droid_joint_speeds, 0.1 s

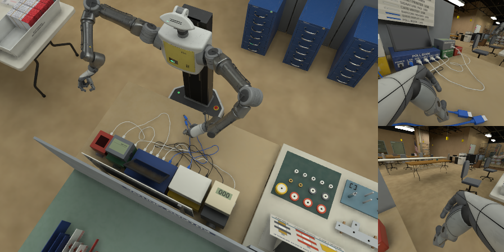R joints 117 105 -123 121 -127 54 -56, 555 -461 223, 46 26 -85, 50 -87 0, 10, tips 17 32 122, 18 70 123, 7 47 80, -11 43 71. L joints 98 76 -136 116 -130 -17 -97, 448 213 63, -25 -59 -77, -92 40 -1, 12, tips 16 -31 122, 18 -71 123, 7 -47 80, -11 -43 71. Torso joints 683. Base. Camera 1135 671 1838, -36 -23 -90, -45 89 -5

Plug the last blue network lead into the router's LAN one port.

[0.01, 0.01, 0.01, 0.02, 0.00, 0.02, 0.00, 0.91, 0.000, 0.000, 0.000, 0.000, 0.000, 0.000, 0.000, 0.000, 0.000, 0.000, 0.000, 0.000, 0.08, -0.52, -0.18, -0.26, -0.53, -0.58, 0.20, 0.89, 0.000, 0.000, 0.000, 0.000, 0.000, 0.000, 0.000, 0.000, 0.000, 0.000, 0.000, 0.000, 0.000, 0.000, 0.000, 0.00]
